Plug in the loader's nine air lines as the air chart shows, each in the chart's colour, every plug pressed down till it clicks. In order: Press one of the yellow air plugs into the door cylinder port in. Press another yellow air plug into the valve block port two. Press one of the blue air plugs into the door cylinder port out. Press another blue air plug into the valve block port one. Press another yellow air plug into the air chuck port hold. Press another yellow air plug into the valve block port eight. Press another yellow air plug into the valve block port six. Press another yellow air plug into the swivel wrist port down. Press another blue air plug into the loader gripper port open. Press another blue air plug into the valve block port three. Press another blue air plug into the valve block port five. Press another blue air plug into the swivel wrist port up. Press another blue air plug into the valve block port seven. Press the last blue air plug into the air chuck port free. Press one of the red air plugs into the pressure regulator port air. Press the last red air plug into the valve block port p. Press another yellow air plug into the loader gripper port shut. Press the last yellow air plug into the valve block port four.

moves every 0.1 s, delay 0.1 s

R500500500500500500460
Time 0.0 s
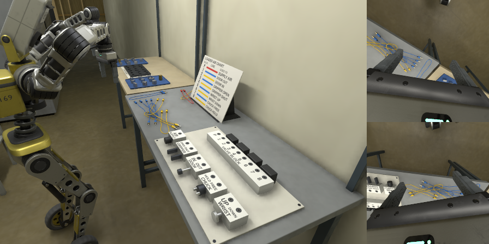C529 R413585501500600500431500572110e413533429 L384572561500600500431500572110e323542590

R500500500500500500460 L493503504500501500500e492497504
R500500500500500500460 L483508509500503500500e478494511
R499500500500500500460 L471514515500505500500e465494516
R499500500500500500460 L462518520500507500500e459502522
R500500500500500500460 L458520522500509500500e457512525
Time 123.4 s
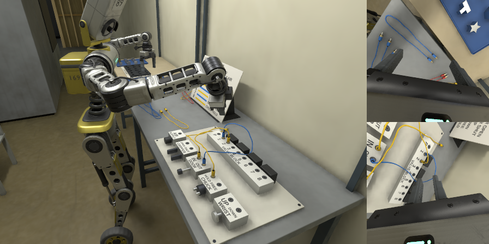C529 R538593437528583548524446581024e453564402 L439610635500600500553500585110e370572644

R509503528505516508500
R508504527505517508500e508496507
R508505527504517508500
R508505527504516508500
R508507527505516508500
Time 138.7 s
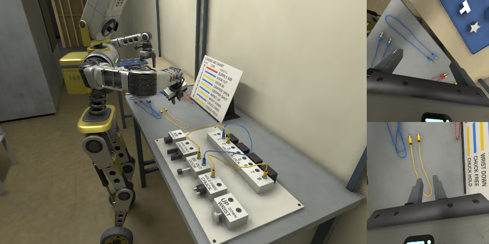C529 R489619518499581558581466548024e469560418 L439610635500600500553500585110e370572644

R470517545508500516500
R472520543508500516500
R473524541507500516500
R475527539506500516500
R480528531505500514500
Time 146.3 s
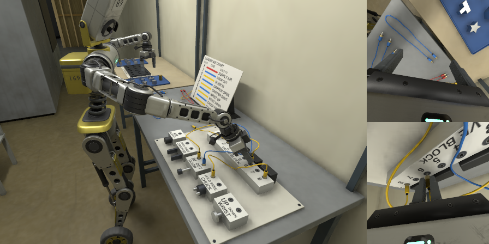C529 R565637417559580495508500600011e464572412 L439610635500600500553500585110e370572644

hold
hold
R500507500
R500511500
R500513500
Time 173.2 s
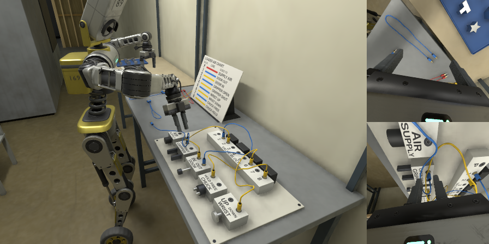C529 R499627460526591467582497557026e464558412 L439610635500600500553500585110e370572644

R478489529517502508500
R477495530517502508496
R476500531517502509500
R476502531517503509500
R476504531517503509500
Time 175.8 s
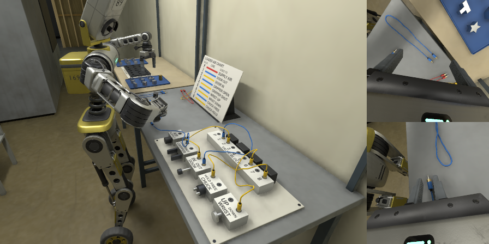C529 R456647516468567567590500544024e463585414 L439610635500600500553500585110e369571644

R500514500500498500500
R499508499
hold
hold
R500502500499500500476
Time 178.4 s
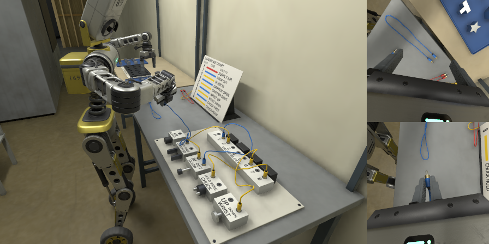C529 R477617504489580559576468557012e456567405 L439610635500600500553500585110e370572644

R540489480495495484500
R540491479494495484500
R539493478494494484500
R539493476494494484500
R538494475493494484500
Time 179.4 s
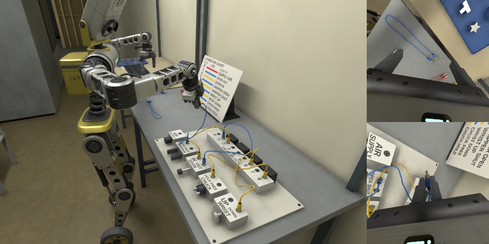C529 R519608477527588539534453581012e454563403 L439610635500600500553500585110e370572644

R534496470490493487500
R534497469489494486500
R533498468489494487500
R533499469489494487500
R533502470488494488500
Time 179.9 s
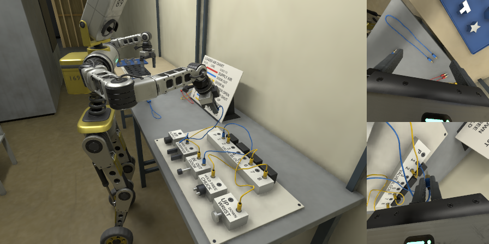C529 R538606460544586526513465593012e454563403 L439610635500600500553500585110e370572644

R532509470487495488500e504500503
R529518472487495488500
R522528479487494489500
R514538487486495490500
R508539493488496491500
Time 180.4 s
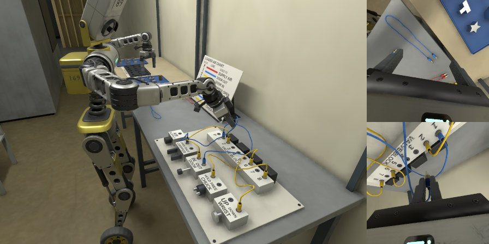C529 R552616446560579512497488599012e456565405 L439610635500600500553500585110e370572644

R503535498491497493500
R500527500495498496500
R499520500
R500511500
hold
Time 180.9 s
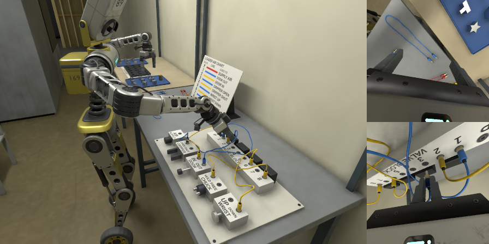C529 R554631444566575505492500600012e457571406 L439610635500600500553500585110e370572644

hold
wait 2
R500507500
R500514500
R500516500e502502502
R500513500
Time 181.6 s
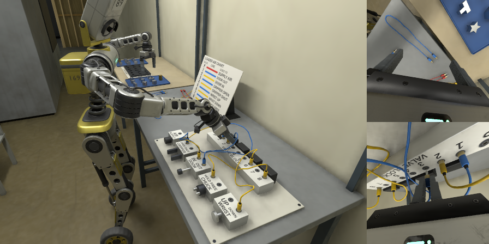C529 R554635445566575505492500600012e458573406 L439610635500600500553500585110e370572644

R499507500
hold
hold
hold
R500507500
R500511500
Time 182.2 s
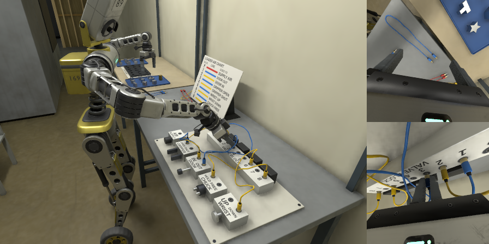C529 R554637445567574505492500600011e459573407 L439610635500600500553500585110e370572644

R500514500
R500515500
R500513500
hold
hold
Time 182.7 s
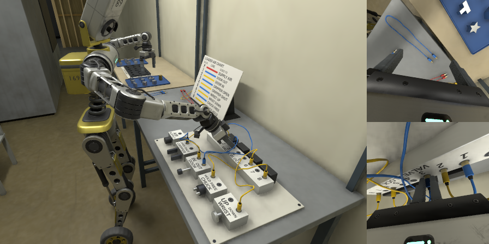C529 R554639445568573505492500600011e459574407 L439610635500600500553500585110e370572644

R499506500
R499501500500500502514
R499500500
hold
hold
R499498500
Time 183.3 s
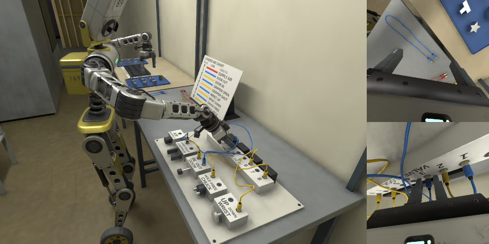C529 R554639445567574505492500600025e459574407 L439610635500600500553500585110e370572644

R492489499
R485477500501500501500
R482464503504501503500
R482456508508503505500
R482454515511504507500e491484493
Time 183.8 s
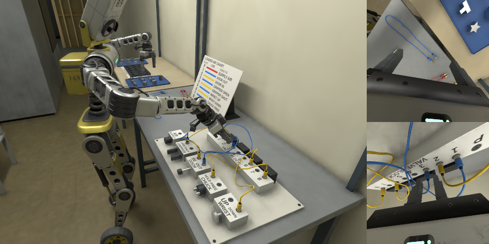C529 R548629445565576507493497600025e454570403 L439610635500600500553500585110e370572644

R482457521512504509503e495485498
R477467531512504509500e499489500
R471479540512504510496e503495502
R469488544512505510500e504495503
R468493545513505511500
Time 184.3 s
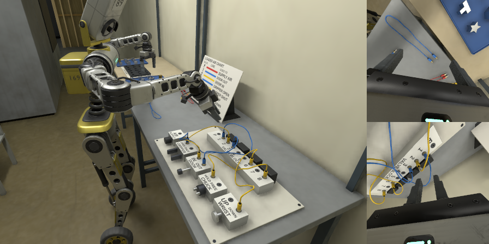C529 R536610459554582520503475597024e452564401 L439610635500600500553500585110e369572644

R467496545512505511500
R467497545511505511500
R467499546511505511500
R467501546511505512500
R467501545510505512500e516497514
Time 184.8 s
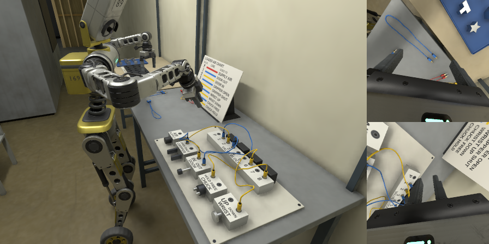C529 R516607486538586535521455587024e458563407 L439610635500600500553500585110e370572644

R467501545510505513500e517495516
R467502545510505513500
R467503545509505513500
R467503545509505513500
R467504545508505513500
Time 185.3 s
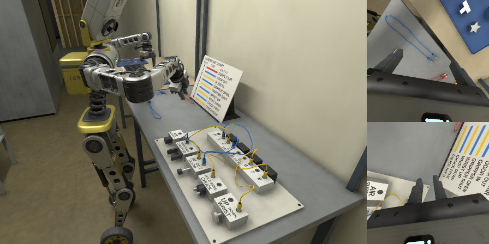C529 R500608509523586546539449576024e467562415 L439610635500600500553500585110e370572644

R467504545508505514500e520504528
R468504545508505514500e519505530
R468505544507505514500e518507533
R468506544506504514500e517509534
R468506544506504515500e515510536
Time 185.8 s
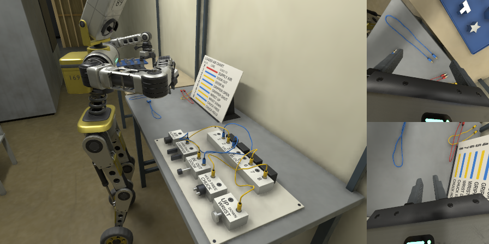C529 R482611534506582557559451564024e477565431 L439610635500600500553500585110e369571644

R467507544506504515500
R467508543505504515500
R468508543505504515500
R469511543505504515500
R469513543504504515500e501522539
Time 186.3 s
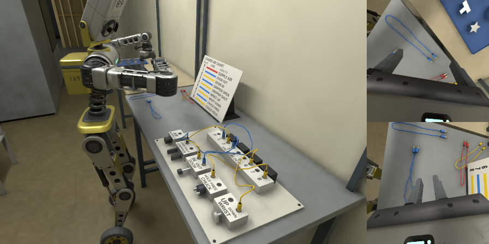C529 R464615558488575565576465555024e484573452 L439610635500600500553500585110e370572644

R470516542503504515500e497524540
R471520540503503515500e494526536
R472524538503503515500
R474527536503503515500
R479527530502502513500
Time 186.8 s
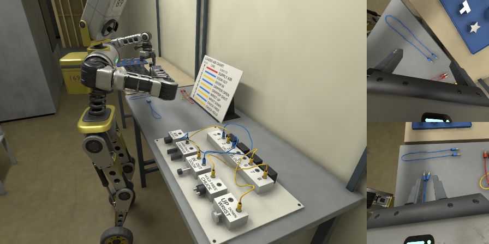C529 R448624581472566570587486548024e482587473 L439610635500600500553500585110e370572644

R485526522501501510500
R492524511501501505500
R497520503501501502500
R500511500
hold
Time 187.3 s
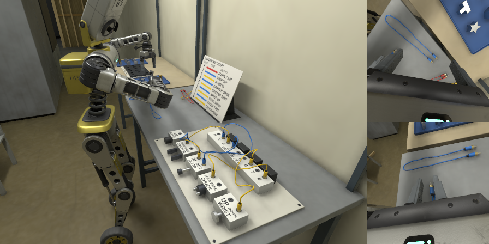C529 R440638591464559572589499545024e475600481 L439610635500600500553500585110e370572644

hold
hold
R496508509499501500494
R492516518500502500500e491505518
R490519521500503500500
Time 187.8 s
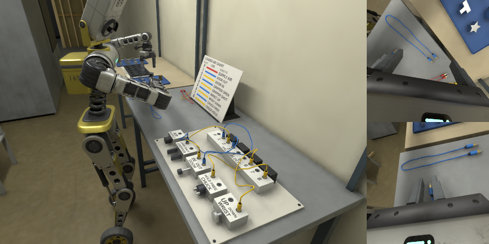C529 R439641594464559572590500545018e474601483 L439610635500600500553500585110e370572644

R492518519500503500500
R495520511
R499520502500501500500
R504513490
R509505481
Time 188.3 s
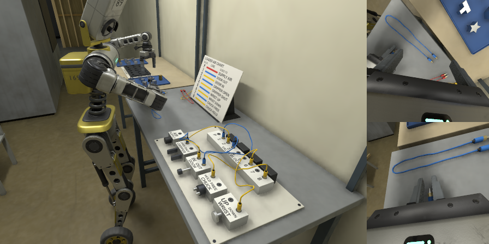C529 R436651600466559574591500541018e468606490 L439610635500600500553500585110e369571644

R510501479e510498480
R510503481e509497482
R505500490
R502500496
hold
